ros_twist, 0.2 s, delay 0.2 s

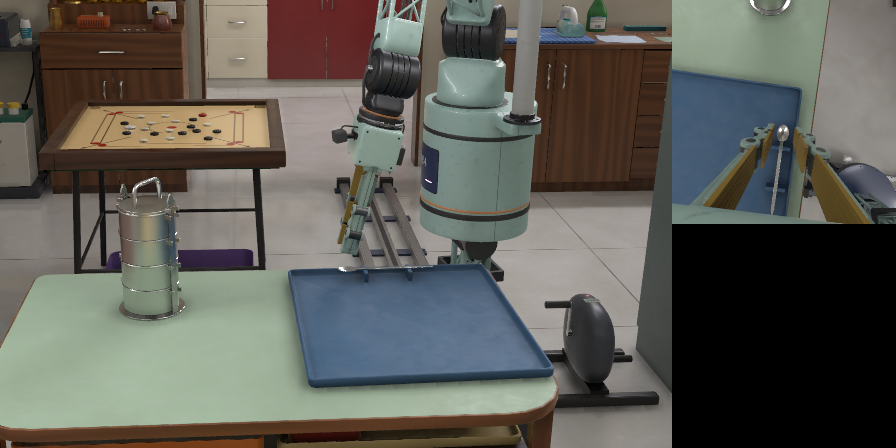R 502 561 96, 23 -3 -97, -13 -99 0, 39. Base. Camera 996 2350 785, -24 -91 -34, -97 25 1

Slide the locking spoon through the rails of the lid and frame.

twist: {linear: {x: -0.006, y: 0.005, z: -0.090}, angular: {x: 0.00, y: 0.00, z: 0.00}}
gripper: {position: 0.039}
cmd_vel: {linear: {x: 0.000, y: 0.000}, angular: {z: 0.00}}
